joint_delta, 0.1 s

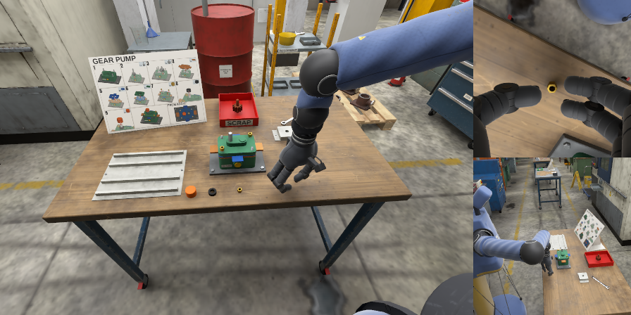R joints 122 52 -127 138 -69 5 66, 524 -283 39, 0 0 -100, -25 97 0, 23, tips 0 -24 158, 15 22 160, -15 21 160. Torso joints 647. Base. Head -12 45. Camera 135 -24 586, 69 -15 -71, -21 -98 0

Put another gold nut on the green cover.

R495499499501501493500500t500500500i500501500m500500500
